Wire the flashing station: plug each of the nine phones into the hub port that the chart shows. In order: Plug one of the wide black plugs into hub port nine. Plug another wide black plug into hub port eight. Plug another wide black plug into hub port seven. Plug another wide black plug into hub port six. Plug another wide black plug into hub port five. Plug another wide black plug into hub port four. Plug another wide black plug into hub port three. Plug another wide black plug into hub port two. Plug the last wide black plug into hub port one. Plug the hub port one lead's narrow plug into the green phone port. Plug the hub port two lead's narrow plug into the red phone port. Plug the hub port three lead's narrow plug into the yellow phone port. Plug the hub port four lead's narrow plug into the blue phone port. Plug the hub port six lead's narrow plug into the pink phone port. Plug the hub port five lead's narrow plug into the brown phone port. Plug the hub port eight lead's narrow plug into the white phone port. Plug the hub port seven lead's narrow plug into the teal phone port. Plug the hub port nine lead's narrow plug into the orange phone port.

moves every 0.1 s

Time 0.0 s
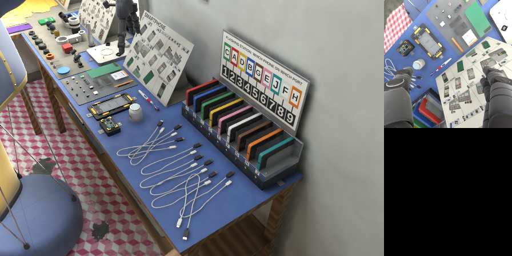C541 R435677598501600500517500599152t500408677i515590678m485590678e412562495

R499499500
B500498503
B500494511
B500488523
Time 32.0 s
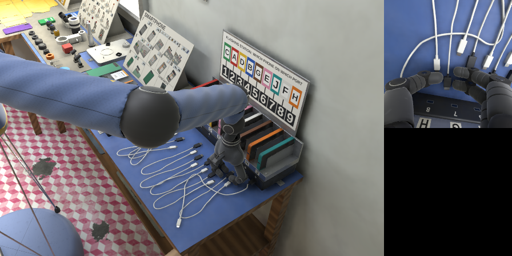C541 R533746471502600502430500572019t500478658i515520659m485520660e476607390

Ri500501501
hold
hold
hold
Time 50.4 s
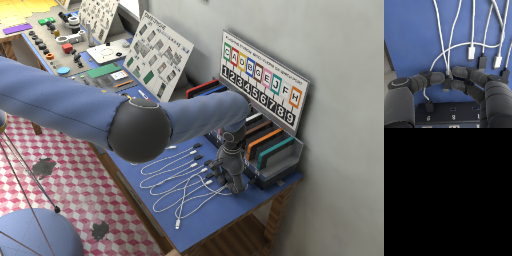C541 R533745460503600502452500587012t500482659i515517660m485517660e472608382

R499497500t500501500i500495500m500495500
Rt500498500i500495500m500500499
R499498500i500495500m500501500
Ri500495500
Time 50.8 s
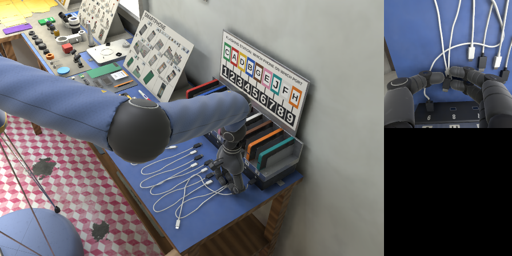C541 R533745460503600502452499587011t500481659i515511660m485516660e472608382

Ri500495500
Rt500501500i500499500m500499500
Rt500505498i500498498m500496498
Rt500508496i500496497m500493497
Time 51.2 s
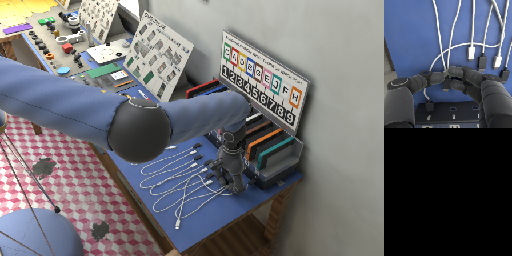C541 R533745460503600502452500587008t500482658i515509660m485515660e472608382

Rt500507497m500494497
hold
Rt500507497
Ri500494497
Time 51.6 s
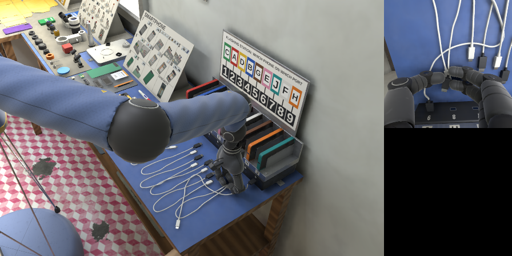C541 R533745460503600502452500587007t500483659i515510660m485514659e472608382

Rm500495498
Rt500508496
hold
Ri500493496
hold
Rt500504498i500498498m500498499
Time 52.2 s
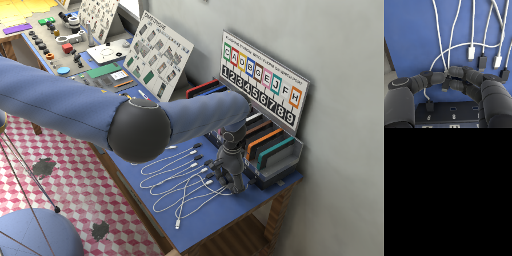C541 R533745460503600502452499587006t500483659i515510661m485514660e472608382

Rt500500499i500505499m500502500
Rt500497500i500509500m500504501
Ri500509500m500504500
Rt500497500m500503500
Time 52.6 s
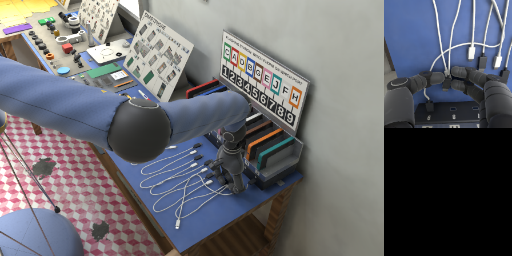C541 R533745460503600502452500587014t500481658i515517660m485517660e472608382

Rt500499500i500502500
hold
R499498500499500500500
R499497500498500503500
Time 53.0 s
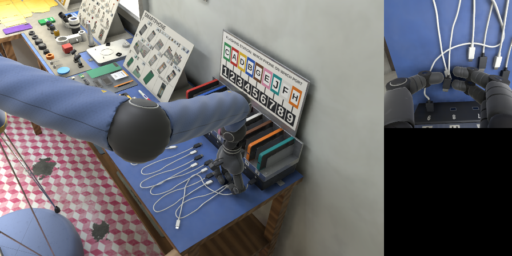C541 R533745460503600502452500587017t500480658i515519660m485519660e472608382

R499497501498500504500
R499497501498500503500
Rm500499500
hold
